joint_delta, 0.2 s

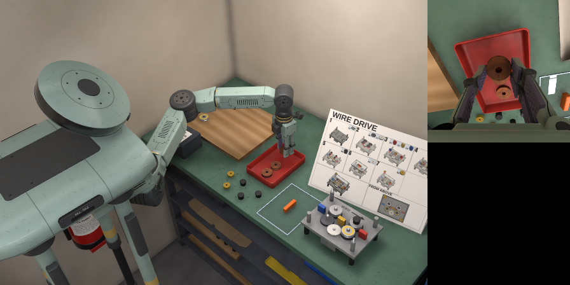R joints -36 101 89 84 79 93 -40, 798 -68 77, -1 -1 -100, -14 -99 1, 41. Torso joints 615. Camera -169 -1031 1335, 42 62 -66, 77 -63 -10

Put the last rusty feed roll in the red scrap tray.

R495491510500511490507491
